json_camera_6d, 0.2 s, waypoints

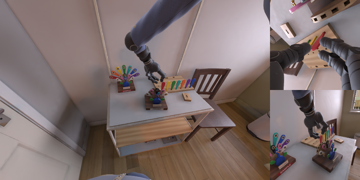R 185 -76 696, 54 57 62, -73 -6 68, 16, tips 0 -20 176, 15 19 178, -15 18 178. Base. Camera 1335, 0 -75 -66
{"arm": {"position": [0.185, -0.076, 0.696], "rotation": [-0.427, 0.818, -0.386, -0.728, -0.058, 0.683], "gripper": 0.016, "thumb": [0.000, -0.020, 0.176], "index": [0.015, 0.019, 0.178], "middle": [-0.015, 0.018, 0.178]}, "base": [0.000, 0.000, 0.000]}

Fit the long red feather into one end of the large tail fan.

{"arm": {"position": [0.190, -0.079, 0.709], "rotation": [-0.600, 0.796, -0.081, -0.528, -0.318, 0.787], "gripper": 0.016, "thumb": [0.000, -0.020, 0.176], "index": [0.015, 0.019, 0.178], "middle": [-0.015, 0.018, 0.178]}, "base": [0.000, 0.000, 0.000]}
